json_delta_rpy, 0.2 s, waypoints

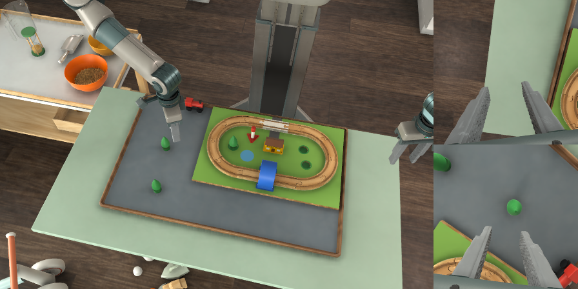R 456 -302 109, 0 0 -100, -88 -48 0, 46. L 443 419 168, 0 0 -100, 29 -96 0, 52. Base. Camera 1173 9 1203, -53 -12 -84, -22 98 -1

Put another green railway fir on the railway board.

{"right": {"position": {"x": 6.9, "y": -36.5, "z": -7.4}, "rotation": {"roll": -0.4, "pitch": -0.1, "yaw": -0.3}}, "left": {"position": {"x": 0.2, "y": -0.1, "z": -0.1}}}
